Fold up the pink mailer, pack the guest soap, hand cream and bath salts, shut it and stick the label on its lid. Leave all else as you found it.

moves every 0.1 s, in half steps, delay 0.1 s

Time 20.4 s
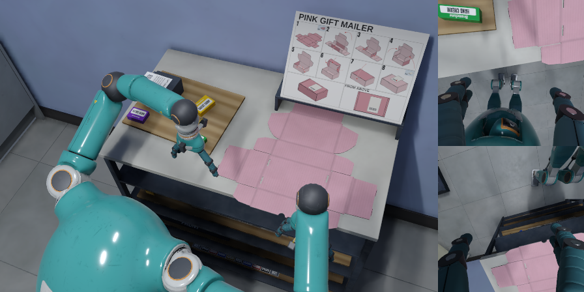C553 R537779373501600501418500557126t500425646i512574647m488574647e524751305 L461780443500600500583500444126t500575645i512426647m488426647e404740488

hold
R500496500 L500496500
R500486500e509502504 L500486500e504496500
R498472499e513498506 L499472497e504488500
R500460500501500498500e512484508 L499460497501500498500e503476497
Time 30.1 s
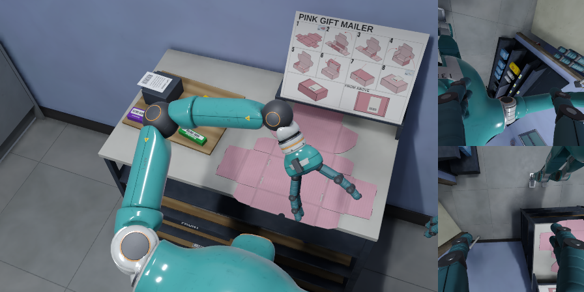C553 R621740355500600501407500536126t500425646i512574647m488574647e619707285 L547727374550554432578438508126t500575645i512426647m488426647e446714428

L526430505441468481500e467524509
L525434524441464483500e465524508
L524440541442462487500e464524506
L523448558441458490500e464526504
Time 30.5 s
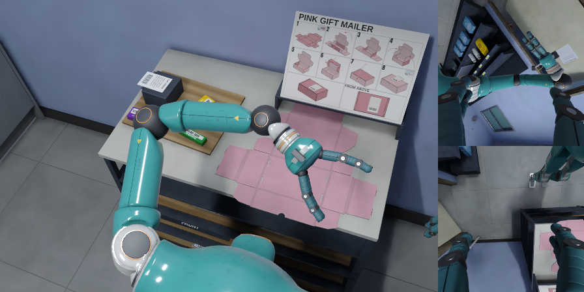C553 R621740355500600501407500536126t500425646i512574647m488574647e619707285 L554711376573515433561442554126t500575645i512426647m488426647e439718430

L517456582443452491500e462528504
L508460610445448490500e457532504
L497474630450444491500
L487498639454440498500e454532498
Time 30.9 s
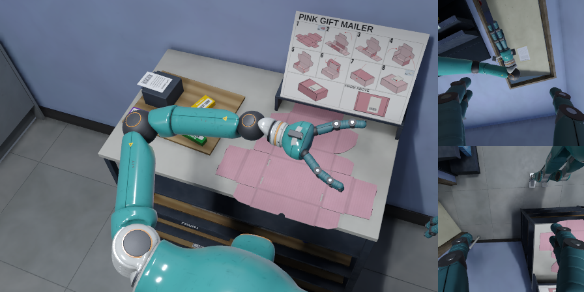C553 R621740355500600501407500536126t500425646i512574647m488574647e619707285 L557701398592486464531470590126t500575645i512426647m488426647e429724431

L475526642457440508500e453532496
L465552634459442516500e455530496
L454574623461444523500e457528493
L442592610463448531500e458526491
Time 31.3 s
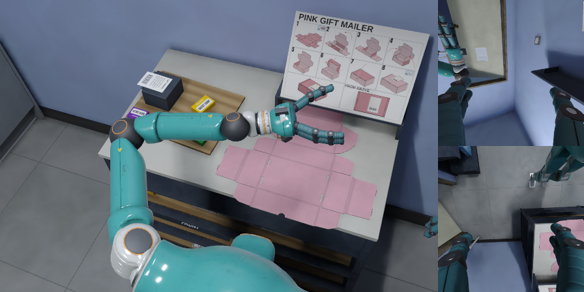C553 R621740355500600501407500536126t500425646i512574647m488574647e619707285 L550709429599490512488502599126t500575645i512426647m488426647e419731430

L432606592465454537500e457520489
L424618571466458541500e462518490
L418618550467464545500e464516489
L413616531469470546500e465514487
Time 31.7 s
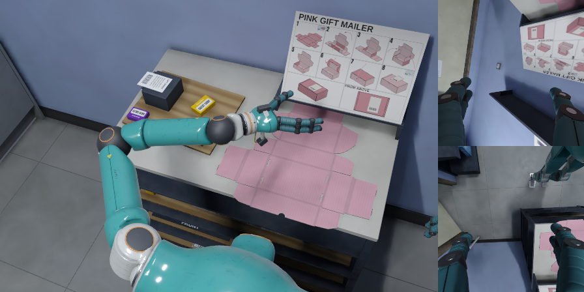C553 R621740355500600501407500536126t500425646i512574647m488574647e619707285 L534734448587524543452518586126t500575645i512426647m488426647e410735427

L408612513472476547500e467512486
L408604499472480547500e470510488
L409596486473484545500e474508489
L413582479475490542500e476506488
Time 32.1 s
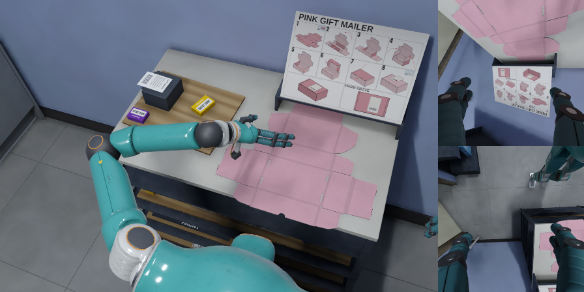C553 R621740355500600501407500536126t500425646i512574647m488574647e619707285 L514759450564561547433515572126t500575645i512426647m488426647e402738424

L418572473476494540500e478506489
L423558470479496537500e483504490
L429548468481498535500e485504492
L439536469483498528500e488502493
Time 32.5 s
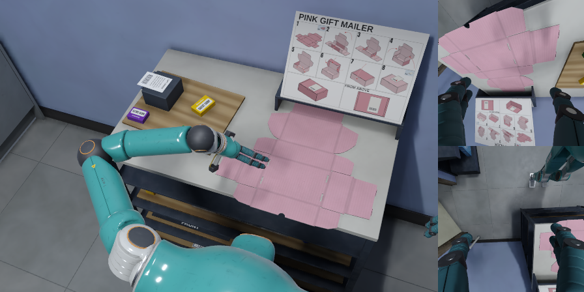C553 R621740355500600501407500536126t500425646i512574647m488574647e619707285 L495774444541584537426506567126t500575645i512426647m488426647e397739421

L449530475484500523500e490502494
L459522478487500520500e493502496
L468514484492500515500e495500497
L480510489494500510500e498502499
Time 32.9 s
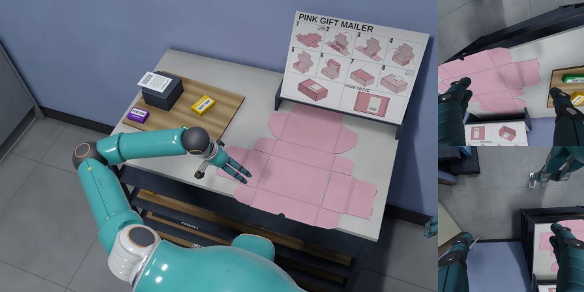C553 R621740355500600501407500536126t500425646i512574647m488574647e619707285 L484780438526593527426501567126t500575645i512426647m488426647e395739420

L490506494
hold
hold
hold
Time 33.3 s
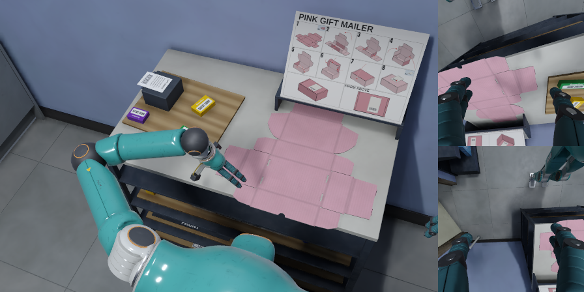C553 R621740355500600501407500536126t500425646i512574647m488574647e619707285 L482781437523594526426500567126t500575645i512426647m488426647e395740420

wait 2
R499502502501498502500
R495504505503494503500
R490508509506490507500
R487510512508486508500
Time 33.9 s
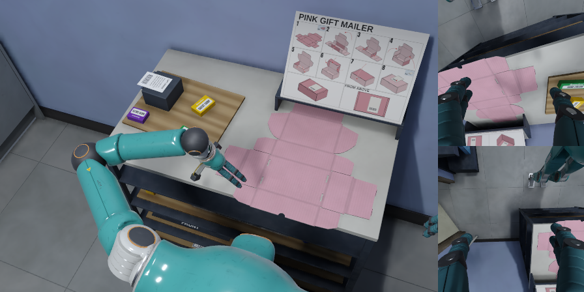C553 R619741356497600503405497532126t500425646i512574647m488574647e619707284 L482781437523594526425500567126t500575645i512426647m488426647e395740420

R482512517513480511500
R477514521516476514500
R472514527519474515500
R467514530523470516500
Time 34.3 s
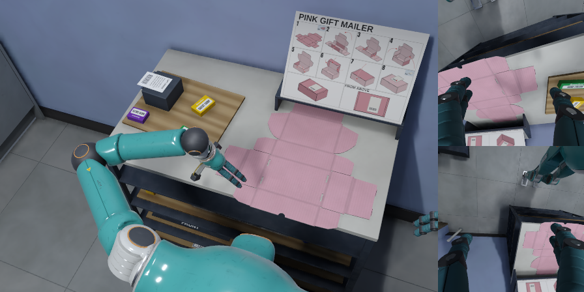C553 R614744361487598513402485514126t500425646i512574647m488574647e619709283 L482781437523594526426500567126t500575645i512426647m488426647e395740420

R462514534530466519500
R456512537535464519500e509526487
R454506542539466520500
R450500545543466521500
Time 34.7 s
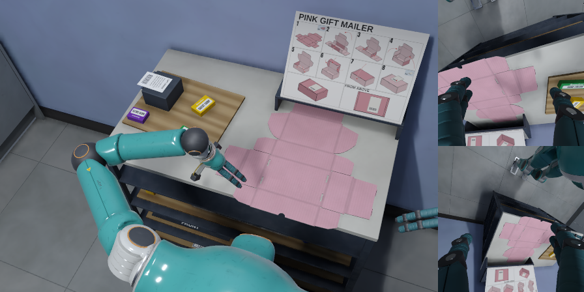C553 R604746370467589531406472483126t500425646i512574647m488574647e620713280 L482782437523594526426500567126t500575645i512426647m488426647e395740420

R450496545548466522500 L500500500
R449488548553468520500e507534490
R452482551557474519500e510542491
R456476552561478518500
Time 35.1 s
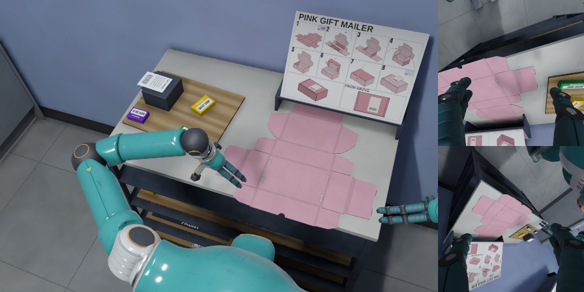C553 R593743381446566552418472450126t500425646i512574647m488574647e622720279 L482782437523594526426500567126t500575645i512426647m488426647e395740420

R463468552563484516500
R469466552564492513500
R477464552564500513500e508548500
R488466553561508512500e509542502
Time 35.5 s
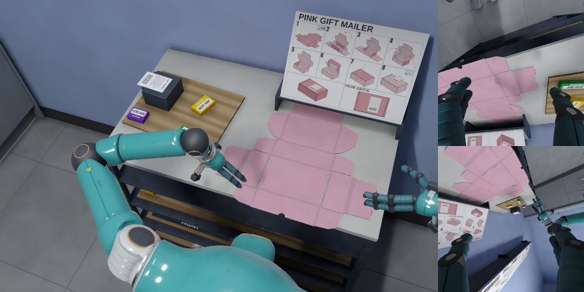C553 R585734393436531571424492435126t500425646i512574647m488574647e623728278 L482782437523594526425500567126t500575645i512426647m488426647e395740420

R500470552557516509500e504544507
R510478551552524506500e506548513
R519486553543532505500e506548515
R523498552531538506500e505546519
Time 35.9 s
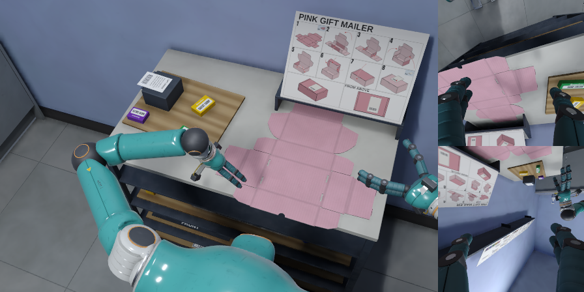C553 R587728405449497586414511449126t500425646i512574647m488574647e625738281 L482782437523594526426500567126t500575645i512426647m488426647e395740420

R527510551518540505500e505544526
R529524550504540507500e505538532
R527538551493538510500e506532538
R521546546480534512500e506522542
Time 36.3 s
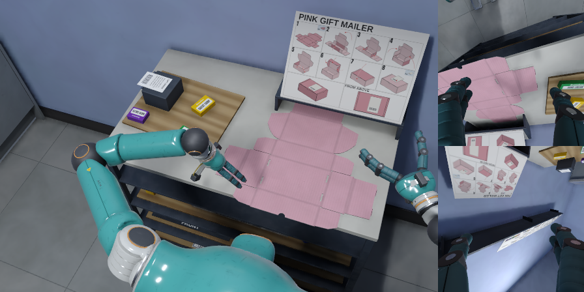C553 R594733417476491597403507477126t500425646i512574647m488574647e626746288 L482782437523594526425500567126t500575645i512426647m488426647e395740420

R513556540471530516500e506516544
R503560532466526518500e505508548
R495566526459522518500e506502550
R486568516455516517500e504496551
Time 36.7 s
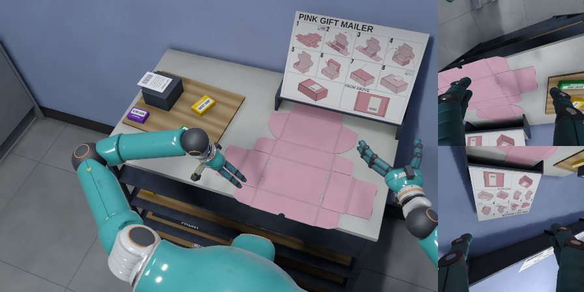C553 R595747425495514599400491497126t500425646i512574647m488574647e627749299 L482781437523594526425500567126t500575645i512426647m488426647e395740420

R476572505450512516500e503490549
R469570492449510512500e501486549
R464568481450506506500e501486548
R463562473451500501500
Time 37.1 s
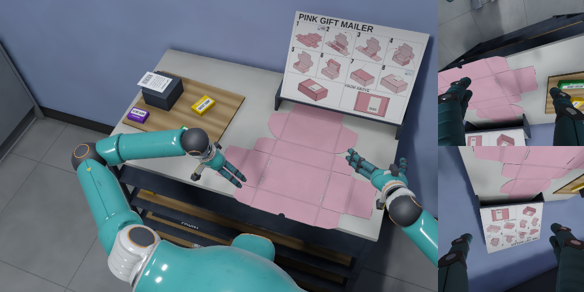C553 R588763424499549587402484509126t500425646i512574647m488574647e627747310 L482781437523594526425500567126t500575645i512426647m488426647e395740420

R463556465452498501500
R463548458454496498500
R467540455455494496500
R472532454459494495500e497480534
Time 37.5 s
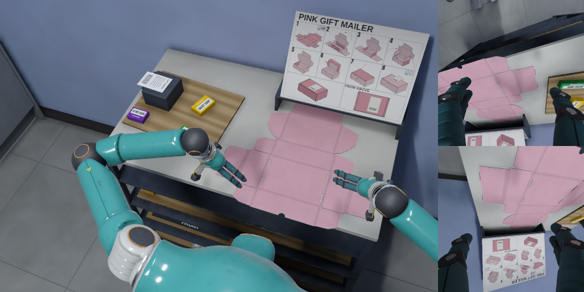C553 R580775414498576565401489510126t500425646i512574647m488574647e627744318 L482782437523594526425500567126t500575645i512426647m488426647e395740420

R477526455465492493500e497478528
R482520457469492492500e497482526
R485514461471494494500e496486524
R488510466476494494500e495488520
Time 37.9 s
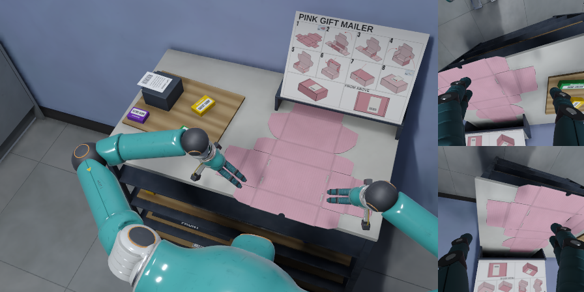C553 R576780404500589545400496507126t500425646i512574647m488574647e626740324 L482782437523594526426500567126t500575645i512426647m488426647e395740420

R492508473482494495500
R497504480486496496500
R498502486491498498500
R498500494496500499500
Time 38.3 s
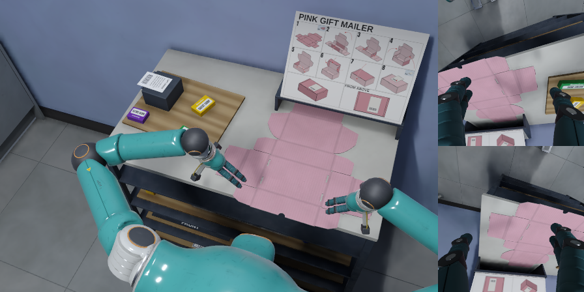C553 R575782399501594535400500504126t500425646i512574647m488574647e626739326 L482782437523594526425500567126t500575645i512426647m488426647e395740420

hold
hold
hold
R507520540508496506500t500508500i500492500m500492500 L519518532502504491500t500492500i500509500m500509500
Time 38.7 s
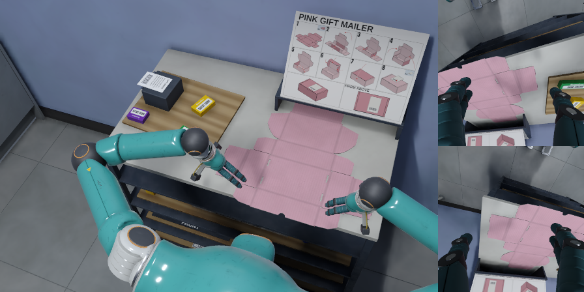C553 R575782399502594534400500504126t500425646i512574647m488574647e626738326 L482782437523594526426500567126t500575645i512426647m488426647e395740420

R511538578515492510500t500512500i500488500m500488500 L539538564503508482500t500488500i500512500m500512500
R515546591518490512500t500511500i500489500m500489500 L546548576505508480500t500489500i500511500m500511500
R515544591520490511500t500509499i500490499m500490499 L547542578506508478500t500491499i500511499m500511499
R515544589520492511500t500507500i500490500m500490500 L546542576506508478500t500493500i500510500m500510500
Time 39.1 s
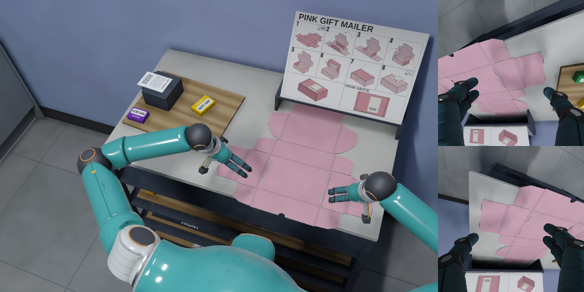C553 R577790417491589545400492497104t500438646i512560647m488560647e624748329 L492790452538589526430508571104t500562646i512440647m488440647e397748420

R513544590520492511500t500506500i500496500m500496500 L546544576506508478500t500494500i500504500m500504500
R513546592520490511500t500506500i500496500m500496500 L546544576504508478500t500494500i500504500m500504500
R516546593520490511500t500500501i500495500m500495500 L546546576506506478500t500500501i500505500m500505500
R515546591520492513500t500498500i500498500m500498500 L546546576506506478500t500502500i500502500m500502500
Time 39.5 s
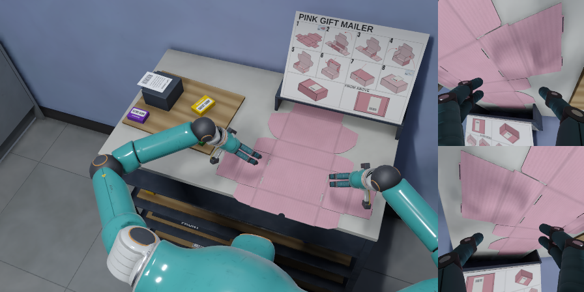C553 R580800438480581555402484488091t500445646i512553647m488553647e619758336 L502800469553581526437517576091t500555646i512447647m488447647e404758421

R513546584518492512500t500502500i500499500m500499500 L543546571505506480500t500499500i500501500m500501500
R508542552512496507500t500509500i500493500m500493500 L527542544505504488500t500490500i500507500m500507500
R503538520t500503499i500501500m500501500 L509540516503502495500t500497499i500499500m500499500
R501536502i500502500m500502500 L501538502i500498500m500498500
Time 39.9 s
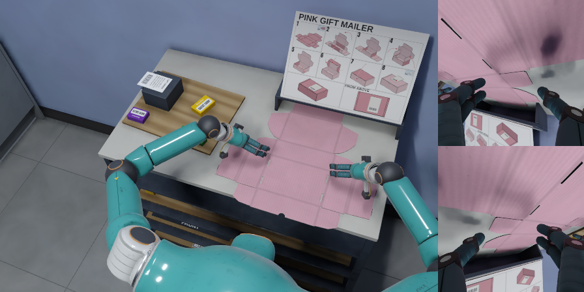C553 R582809450473575561404479484083t500449646i512549647m488549647e614765341 L508809479561575526441521578082t500551646i512451647m488451647e411765421

R499536498 L500536500
R500524500t500499500i500501500m500501500 L500522500t500501500
hold
L500504500
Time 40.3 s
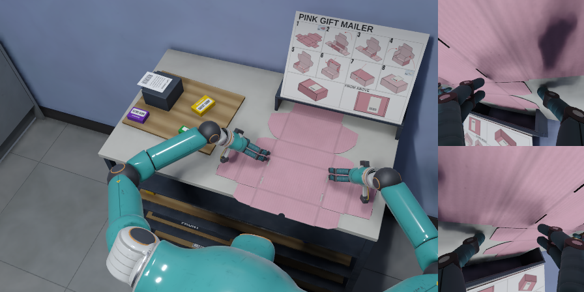C553 R582813450474574562403480484087t500448645i512552647m488552647e614767341 L508813478561574526441520578088t500553645i512448647m488448647e411767420

hold
R499506496498498501500 L499504496
R491506476t500498500 L489504474500498500500
R481506453499498502500 L478504450
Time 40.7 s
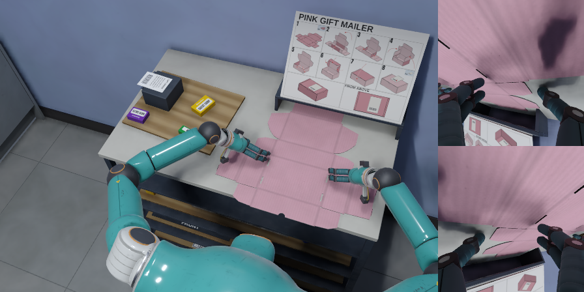C553 R581813448474574562403480483088t500447645i512552647m488552647e614767339 L508813477561574528441520578088t500553645i512448647m488448647e409768420

R477506440499498502500 L473504435498496499500
R477506440499496502500 L473504433
R476506442t500501501 L473504435496496499500
R476506442497498503500 L474504437
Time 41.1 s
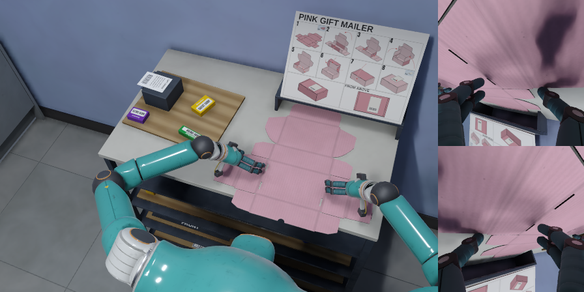C553 R576813436473574562404481480090t500445645i512552647m488552647e618767329 L502813463561574529439520577088t500554645i512448647m488448647e399768414

R475506441497498503500 L473504435498498501500
R478506444497498503500t500502500 L474504439498496501500
R486506464 L485504463
Rt500503500 L494504487
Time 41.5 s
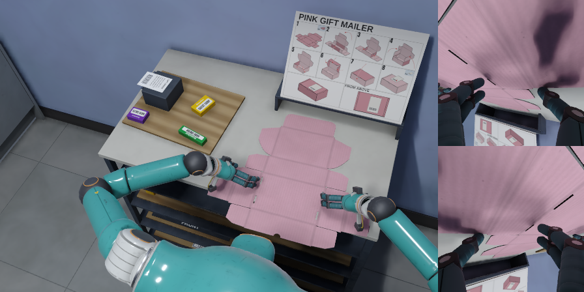C553 R572813425472574561404481479089t500446646i512552647m488552647e621767322 L497814451560574531438519576088t500554645i512448647m488448647e392769410

R497506497
R498506499497500503500
R502502499t500505500i500496500m500496500 L499500498496502499500
R516478506498500507500 L499486502498510501500
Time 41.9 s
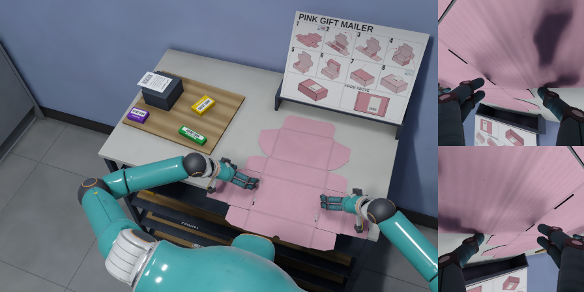C553 R572813425472574561404481479087t500447646i512551647m488551647e621767322 L497813451560574529438520576088t500554645i512448647m488448647e391768410

R532454512499502513500i500496500m500496500 L497472505501520502500
R539456514502502514500t500503500i500496500m500496500 L494476502503530503500
R534478509502502514500i500496500m500496500 L490494493504538505500
R531490508501502512500t500502500 L489502491504540505500
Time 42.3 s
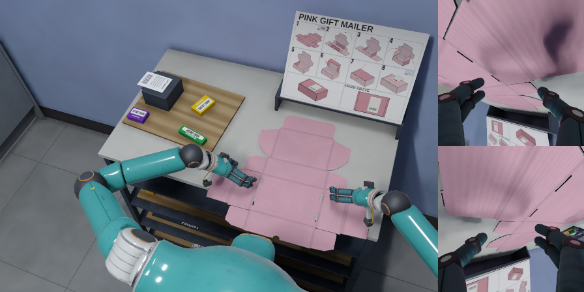C553 R579806428465571562406472480077t500452646i512546647m488546647e623762320 L496810450563576518455517588088t500554645i512448647m488448647e390761412

R532490510503502512500t500503500 L491504490505540505500
R532490510504502513500t500501500i500498500m500498500 L490504488506542507500
R531492508502502514500t500507500i500493500m500493500 L488504487506542507500
R531492508501502512500t500501500i500499500m500499500 L489504489505542505500
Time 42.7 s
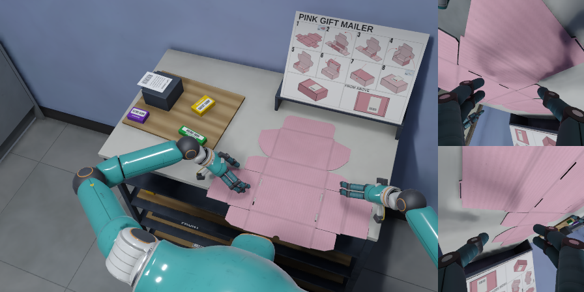C553 R586803430460566563409463481071t500455646i512543647m488543647e623762319 L493810448563578501484511598088t500554645i512448647m488448647e391759413

R531492508501502512500t500507500i500495500m500495500 L491504490505542505500
R529492508501502512500t500498500i500503500m500503500 L493502490506540507500
R532490510504502513500 L492504488504538507500
R544484517503504520500 L493506490504532505500
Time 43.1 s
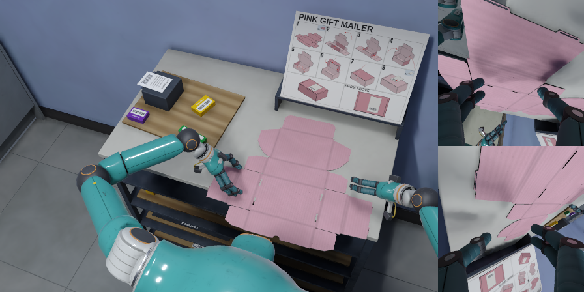C553 R593801432454561565413455481069t500456646i512543647m488543647e622764319 L491811445557581486514508599088t500554645i512448647m488448647e394759415

R555480524503506526500 L494506493503522503500
R546476537507506531500 L497508497501512502500
R534474547507506533500e482518547 L498514501
R525474553505506534500 L500518500
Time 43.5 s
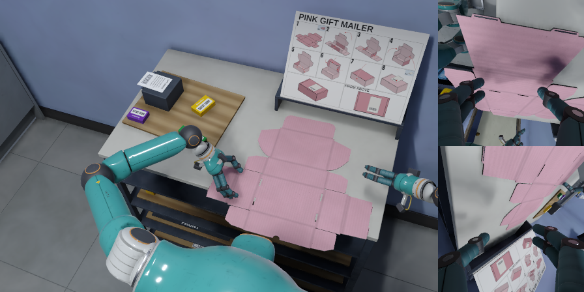C553 R603795439445546569425437482072t500455646i512544647m488544647e619768326 L491813444554582481525507597088t500554645i512448647m488448647e396760416

R518472557505506532500 L500518500
R512472559507506531500 L500514500
R507466560507506531500 L498510499502500499500
R494462560504506528500 L498510499504500499500
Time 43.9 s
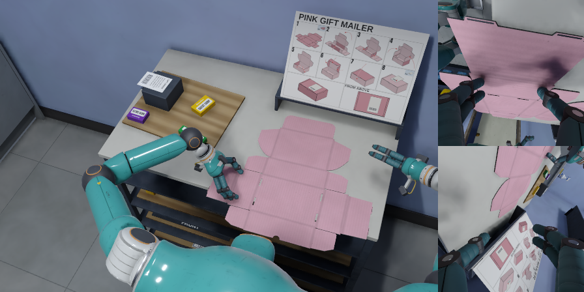C553 R605788452438528573442421482072t500455646i512544647m488544647e612770341 L491815444555582481524506597088t500553645i512448646m488448647e396761416

R483458557503506520500 L497508497510500497500
R478462546504504513500 L496506493521500494500
R477466538503502510500 L495504491531500491500e463490479
R479468535500502508500 L493504490534500488500
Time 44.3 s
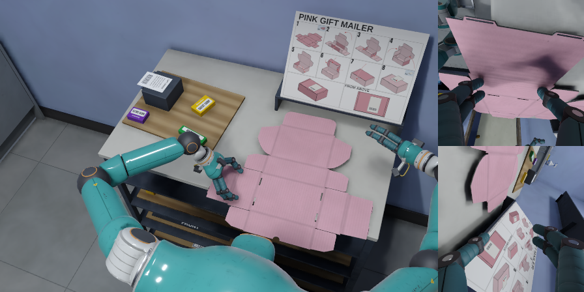C553 R601779462437519575452414481072t500455646i512544647m488544647e607767350 L491814443558581492524491597088t500553645i512447646m488448647e391760413

R479468537500502508500 L493504491536500488500
R479470537503502510500 L493504491536500488500
R479468535503502510500 L494506493536500488500i500501501
R479468535502502508500 L494506493536498488500
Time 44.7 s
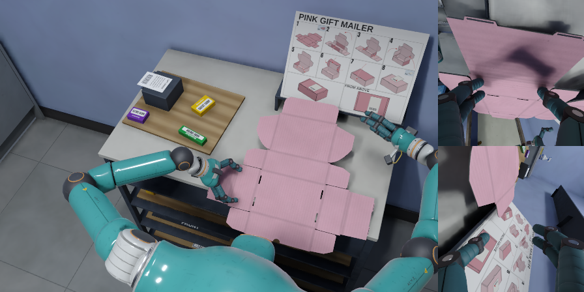C553 R596772470436513576458411481072t500455646i512544647m488544647e603764357 L490812441566574512522465591088t500553645i512447646m488448647e383759407

R481470535502502508500 L496506495534498488500i500501502
R488484522 L498506499523500494500
hold
Li500501501
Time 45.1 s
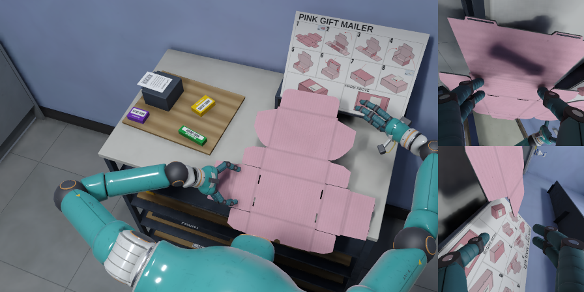C553 R593768474436510576461410480072t500455646i512544647m488544647e601762361 L489811440569568523520451585088t500553645i512447647m488448647e379760403

Lt500501500
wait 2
R501502504
R502502506 Li500502501
hold
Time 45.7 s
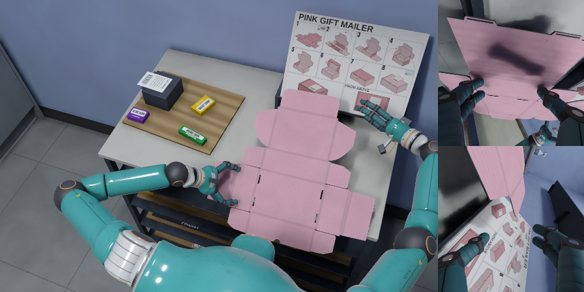C553 R594768475437510577461410480072t500455646i512544647m488544647e601762362 L489811440569568523520451585088t500553645i512447647m488448647e379760403

hold
hold
R467502516
R433502529e488514503
R419502535e484512509
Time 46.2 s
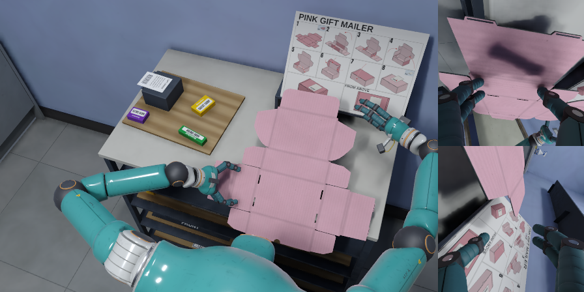C553 R588768477436510576461410480072t500455646i512544647m488544647e599763362 L489811440569568523520451585088t500553645i512447647m488448647e379760403

R420502535e479510514 Li500503500
R420502535e472508518 Lt500502500
R428502531e472504520 L500512508500500500500
R452502515499496498500 L501514510489500505500
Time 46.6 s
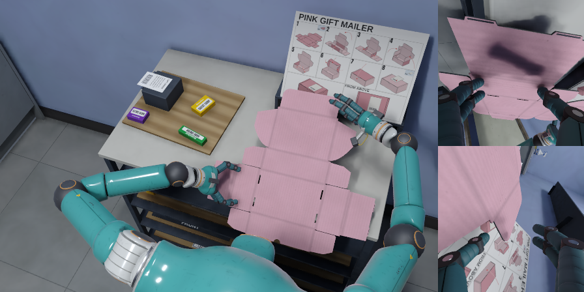C553 R571768484436511576461410480072t500455646i512544647m488544647e594765366 L489811440569569523521451585088t500554645i512448646m488448647e379760403

R482506501501492496500 L502516514476498509500t500501500
R498508494501492496500 L504520515468498513500i500502501
R498504494499494498500 L504522515464500514500
R499504496499494498500 L502522516463500515500
